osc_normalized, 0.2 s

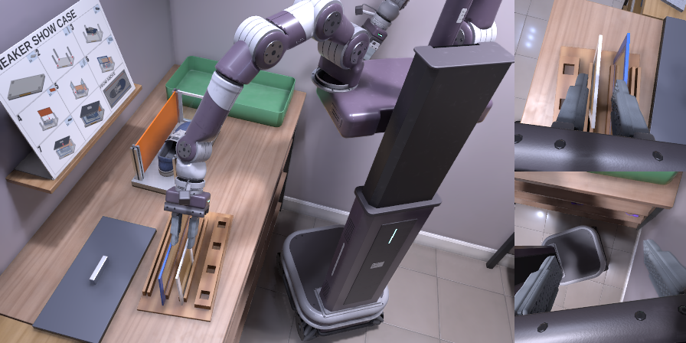R 350 -31 280, -2 43 -90, 99 -12 -7, 94. L -244 653 180, -52 22 -82, 43 90 -3, 29. Base. Camera -807 670 993, 66 -22 -71, -24 -97 7

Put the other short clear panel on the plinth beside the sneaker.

[-0.003, 0.001, 0.001, 0.000, 0.000, 0.000, -1.00, -0.117, 0.032, -0.026, -0.014, 0.000, 0.079, 0.38, 0.000, 0.000, 0.000]
